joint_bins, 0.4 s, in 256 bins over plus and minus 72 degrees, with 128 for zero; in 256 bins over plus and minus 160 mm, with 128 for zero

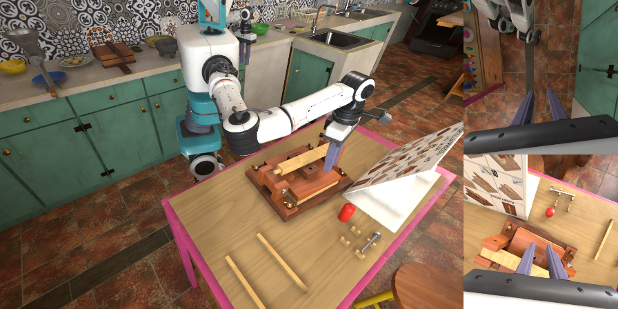R joints 82 99 -68 106 -89 101 65, 324 -544 182, 4 -6 -100, -85 -53 0, 29. L joints 67 85 -51 121 97 -105 66, 339 390 173, 0 0 -100, -49 87 0, 34. Torso joints 385. Base. Camera -116 -934 678, 20 71 -68, 96 -27 1

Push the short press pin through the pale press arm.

131 127 119 111 121 119 169 58 128 128 128 128 128 128 128 67 128 128 128 128
